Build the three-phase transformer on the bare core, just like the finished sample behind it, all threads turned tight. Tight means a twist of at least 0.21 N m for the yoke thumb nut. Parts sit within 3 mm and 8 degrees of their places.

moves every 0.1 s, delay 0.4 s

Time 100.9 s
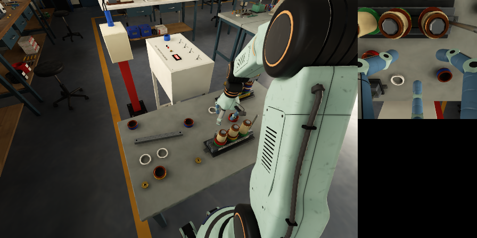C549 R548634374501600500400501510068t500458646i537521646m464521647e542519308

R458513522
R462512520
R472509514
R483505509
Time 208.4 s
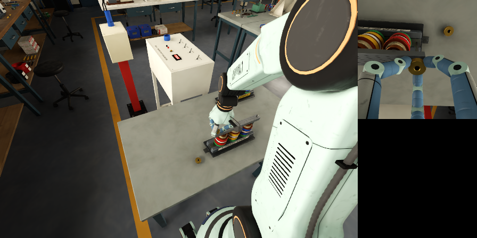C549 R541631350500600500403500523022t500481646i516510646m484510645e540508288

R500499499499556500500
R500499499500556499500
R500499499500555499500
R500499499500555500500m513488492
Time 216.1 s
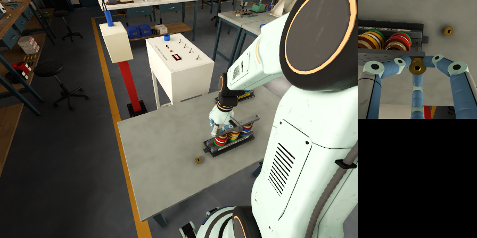C549 R541631350500600500403500525022t500480646i517509646m484510646e540508288

R500499500500556499500
R500499500500555499500
R500499500500555500500
R500499500500556500500
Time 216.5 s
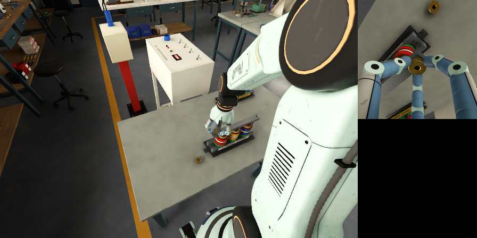C549 R541631350500600500454500589022t500480646i517509646m484510646e540508288

R500499500500555500500
R500498500500555500500
R500498500500556500500
R500499500500554500500m514490492
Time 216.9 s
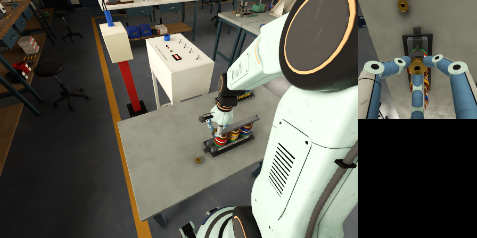C549 R541631350500600500535500594022t500480646i516509646m484510646e540508288

R500499500500556500500
R500498500500555499500
R500498500499555499500
R500498500500556500500
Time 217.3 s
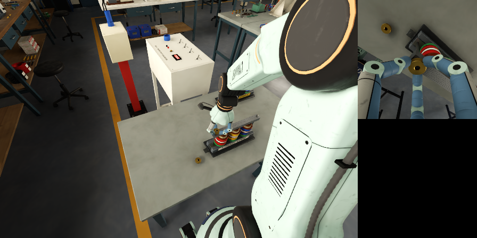C549 R541631350500600500593500537022t500480646i516509646m484510646e540508288

R500498499500555500500
R500498499500555500500
R500499500500557499500
R500498500500552499500
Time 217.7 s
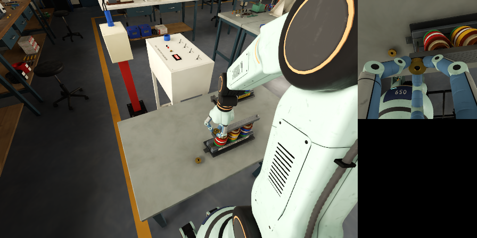C549 R541631350500600500590500455022t500480646i516509646m483509646e540508288

R500498500500532500500
R500498500500511500500
hold
hold
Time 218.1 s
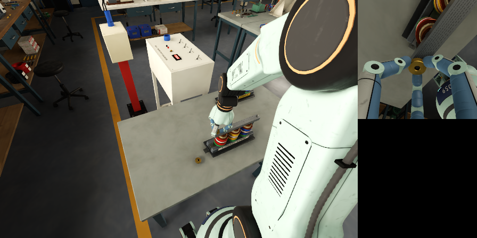C549 R541631350500600500537500407022t500480646i516509646m483509646e540508288

hold
hold
R500497499
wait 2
R500497499500498500500t500507497i491495496m508494496
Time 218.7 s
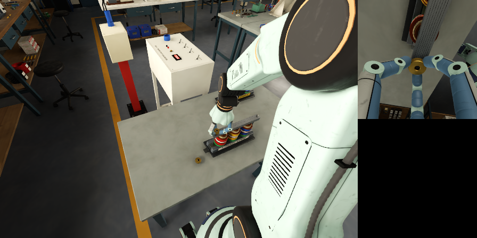C549 R541631350500600500520500402022t500480646i516509646m483509646e540508288

R500497499500493500500t500501500i499500500m501499500
R500497500500474500500t500498500i502501500m498501500
R500497500500455501500t500496500i503502500m497503500
R500499500500446501500t500492499i508504499m494505499
R500500500500445500500t500493500i508504500m494505500
R500500500500444500500i506503500
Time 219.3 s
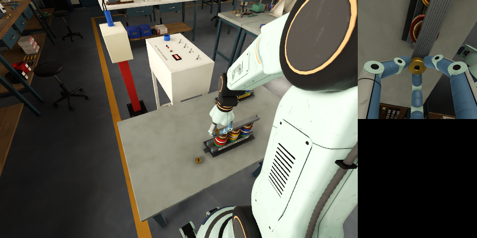C549 R541630350500600500529500404024t500479647i517510647m482509647e540508288

R500500499500445501500
R500500499500445501500
R500500500500444500500
R500500500500444500500
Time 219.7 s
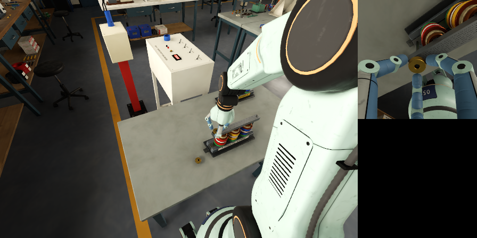C549 R541630350500600500589500454039t500472646i524514646m476513646e540508287

R500500500500444501500
R500500500500445501500
R500499500500449500500
R500493500500467500500
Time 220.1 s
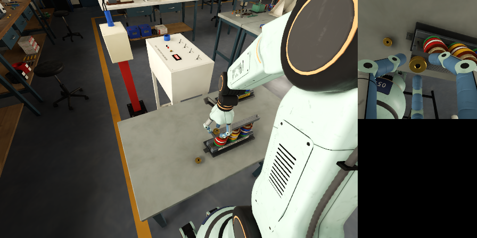C549 R541630350500600500594500535042t500471646i525515646m475514646e540508287

R499485500500487500500
R496481496500492500500
R492481492500489500500
R489488490500485500500
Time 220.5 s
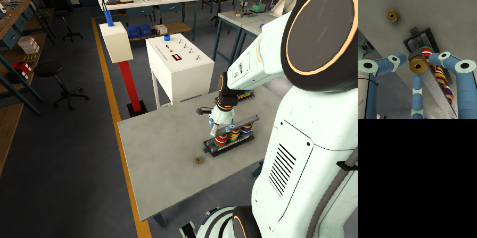C549 R541629349500600500542500591042t500471646i525515646m475514646e540508286

R488496489500483501500
R488502490500483501500
R488505490500483500500
R488506489499483500500
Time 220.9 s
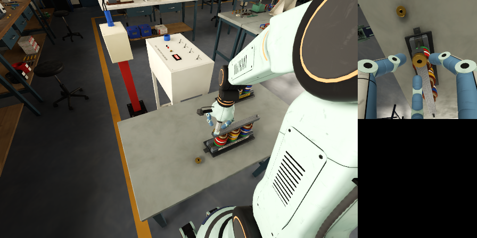C549 R538622347501600500527500596042t500471646i525515646m475514646e539506279

R488506489499483500500
R488507489500483500500
R488507489500483500500
R489508488500483501500
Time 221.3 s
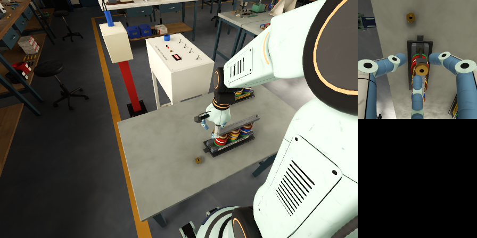C549 R534622343500600500504500600042t500471646i525515646m475514646e539505277

R489510489500483501500
R488515489500483500500
R488520490500483500500
R491528491500486500500
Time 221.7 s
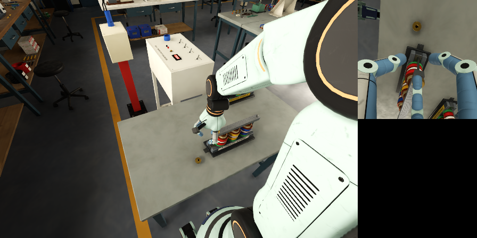C549 R529625338501600500478500597042t500471646i525515646m475514646e538505276

R494532494500491500500
R497527497500496500500
R499518499
R500509499
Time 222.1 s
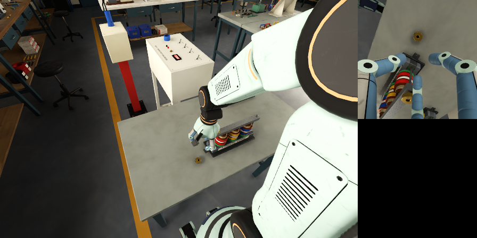C549 R523633333500600500451500587042t500471646i525515646m475514646e536506280

R500503500500500501500
hold
hold
hold
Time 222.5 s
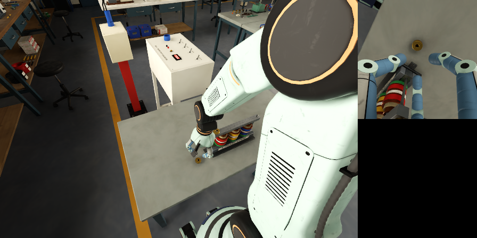C549 R522644332501600500446500584042t500471646i525515646m475514646e534509287

hold
hold
R500501500
hold
hold
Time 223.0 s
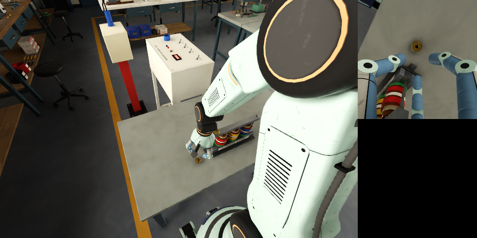C549 R522644332500600500446500584042t500471646i525515646m475514646e534509288

hold
R501507500t500502499i497498499m503499499
R502516500t500505499i493496498m507496498
R502528501t500502499i497499499m503499499
R501537500t500505499i494496498m506496498
R500539500t500497501i503502501m496502501
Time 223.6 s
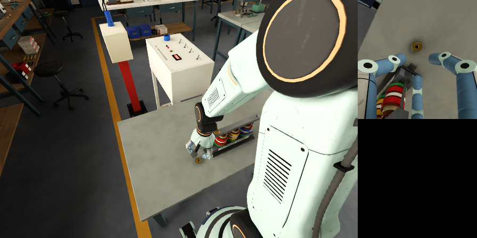C549 R522645332500600500446500584042t500471646i525515646m475514646e534509289

R500535500
R501526499m495503502
R501516499
R500507500
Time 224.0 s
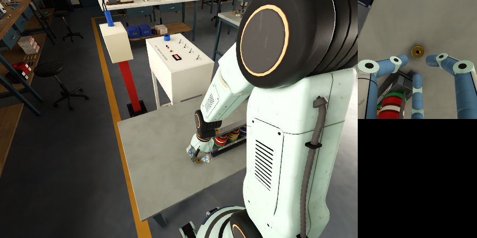C549 R522656332500600500446500584033t500475645i521512645m480512645e531514299

R500502500
hold
hold
R499499501t500505500i496498501m505497500
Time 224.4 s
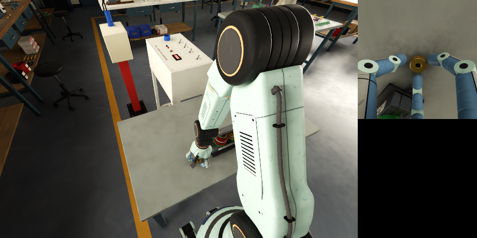C549 R522667332500600500446500584040t500472646i524514646m476514646e528522310

R498500501t500503500i500499500m502499499
Rt500505498i494496498m507496497
Rt500504500i496497500m504498500
Ri497498501m502499501
Ri498499501m501499501
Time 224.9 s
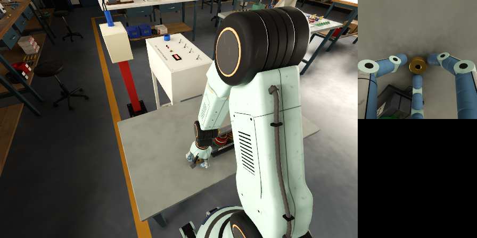C549 R522668332500600500446500584037t500474646i523513647m477513647e528522310

Rt500504500i496498500m503498500
R500498500t500504500i496498500m504498500
R501491500t500499500i499500500m501499500
R501482499t500504498i494496497m506497497
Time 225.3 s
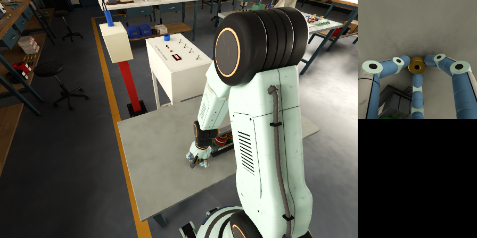C549 R522668332500600500446500584028t500478646i519511647m481511646e528522310

R501468499t500509496i487493493m512493494
R500456500t500513494i483490490m516491491
R500450500i484491491
R501447501500499499500
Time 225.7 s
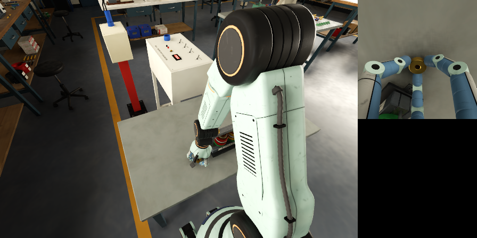C549 R522664332500600500446500584025t500479647i518510647m482510647e529519306

R506449505500495500500
R513450509500491500500m514493492
R520460513499486500500
R524472516499483500500
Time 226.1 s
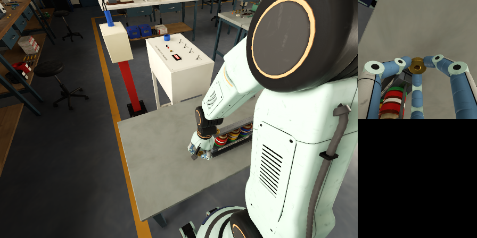C549 R522646332500600500446500584022t500481646i517509646m483509646e533511292

R526483518500481500500
R527490518500481500500
R527495517500482499500
R527498517500482499500
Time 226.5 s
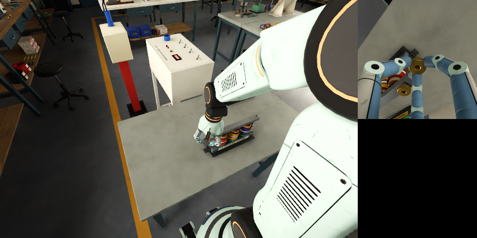C549 R530626337500600500431500572022t500481646i517509646m484509645e539505275

R526500517500481500500
R526500517501481500500
R526501517501482499500
R527500517501482499500
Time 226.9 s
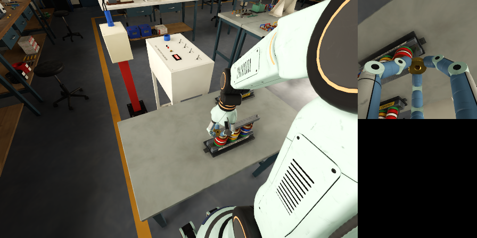C549 R542623345500600500413500550022t500481646i517509646m484509645e540505279

R527500517500482500500
R526500517500482500500
R526501517500481499500i485490491m514494493
R527501517501481499500
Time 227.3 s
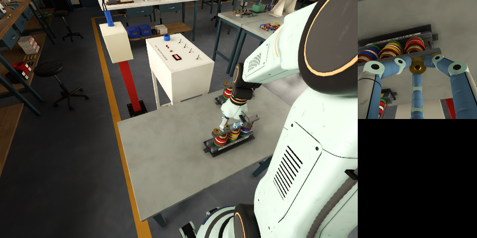C549 R554623352500600500403500524022t500481646i517509646m484509645e543507285

R526500516501482500500
R527500516500482500500
R527500516500482500500
R526500517501481500500
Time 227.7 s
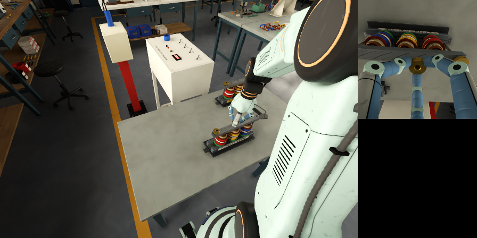C549 R564623359500600500400500499022t500481646i517509646m484509645e546509291

R526500517501482499500
R527500517501482499500
R526500516500482500500
R526501516500482500500
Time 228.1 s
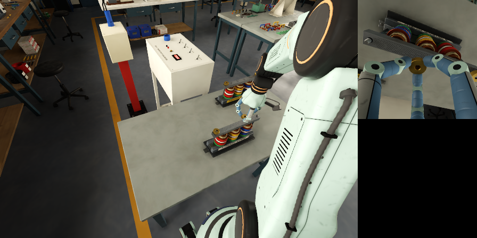C549 R577623367499600500405499468022t500481646i517509646m484509645e552514299

R521502513500485500500
R515503509501490500500
R507502505501495499500
hold
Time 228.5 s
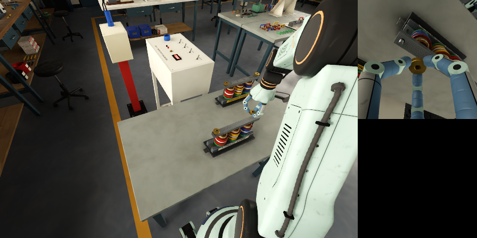C549 R589623374500600500417500444022t500481646i517509646m484509645e558518306

hold
R500499499500500500500
hold
R500500500500499500500
